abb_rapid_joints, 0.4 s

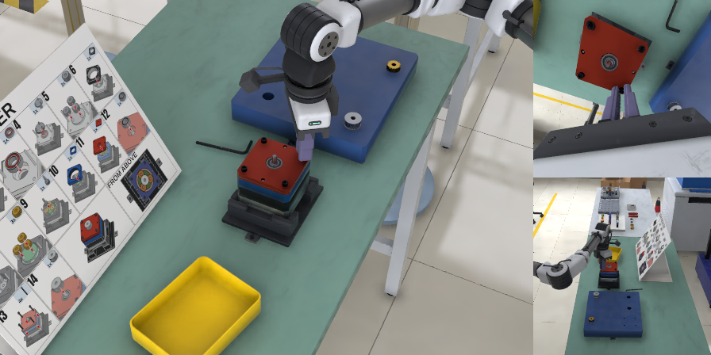R joints 27 94 -79 105 97 -99 -147, 680 209 117, -1 1 -100, 71 -70 -1, 9. Torso joints 614. Camera 204 979 1024, 39 -55 -73, -81 -59 1
MoveAbsJ [27.2,94.0,-79.1,104.6,97.1,-99.2,-146.8], vmax, fine, tool0;
g_MoveTo 8.7;
Set_torso [614.2];

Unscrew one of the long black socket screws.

MoveAbsJ [27.1,93.4,-78.6,104.4,96.7,-99.8,-166.1], vmax, fine, tool0;
g_MoveTo 23.7;
